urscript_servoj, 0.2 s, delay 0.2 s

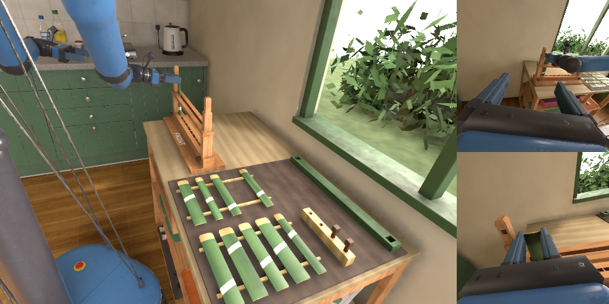R joints -41 35 44 -82 -79 -81, 663 -1 236, 76 -63 -17, -64 -77 0, 32. L joints 50 25 71 83 -107 94, 528 418 294, 54 -83 -14, -84 -55 0, 94. Torso joints 779. Base. Camera -319 -737 589, 78 35 -52, 45 -89 7
servoj([-0.7084, 0.6146, 0.7765, -1.4296, -1.3754, -1.4160]) # right
rq_move(169) # right
servoj([0.8702, 0.4381, 1.2354, 1.4520, -1.8750, 1.6353]) # left
rq_move(0) # left
set_torso([0.779])
set_base([0.000, 0.000, 0.0000])

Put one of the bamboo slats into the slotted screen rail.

servoj([-0.7082, 0.6144, 0.7749, -1.4289, -1.3748, -1.4149]) # right
rq_move(128) # right
set_base([0.000, 0.000, 0.0003])
